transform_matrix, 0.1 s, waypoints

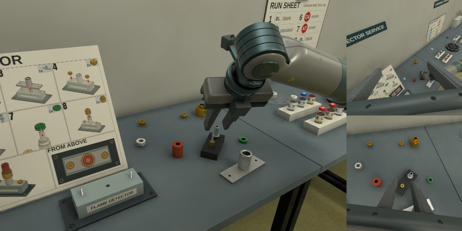R 623 -268 96, 51 -25 -82, -43 -90 0, 36. L 555 39 590, 60 -58 -55, -67 -74 5, 128. Camera 238 143 402, 72 -52 -46, -57 -82 3
right matrix: 0.742 -0.433 0.511 0.623 -0.357 -0.901 -0.246 -0.268 0.567 0.000 -0.824 0.096; gripper: 0.036
left matrix: 0.442 -0.666 0.600 0.555 -0.335 -0.744 -0.579 0.039 0.832 0.055 -0.552 0.590; gripper: 0.128

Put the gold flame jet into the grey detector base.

right matrix: 0.743 -0.433 0.511 0.633 -0.356 -0.902 -0.245 -0.265 0.567 0.000 -0.824 0.068
left matrix: 0.441 -0.667 0.601 0.555 -0.335 -0.744 -0.579 0.038 0.832 0.054 -0.551 0.590
